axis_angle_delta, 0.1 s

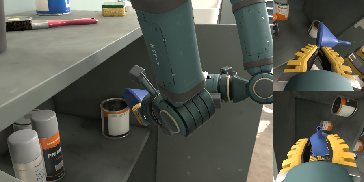R 498 32 256, 96 21 -20, -11 -36 -93, 35. L 521 156 245, 76 -49 -43, -37 -87 34, 0. Camera 211 586 524, 56 -72 -41, -79 -62 0

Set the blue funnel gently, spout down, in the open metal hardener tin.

right position: -1.2 -0.8 0.3; rotation: 0.03 0.97 0.24 1.3; gripper: 3.3
left position: 1.9 -0.4 0.0; rotation: 0.81 -0.58 -0.12 8.1
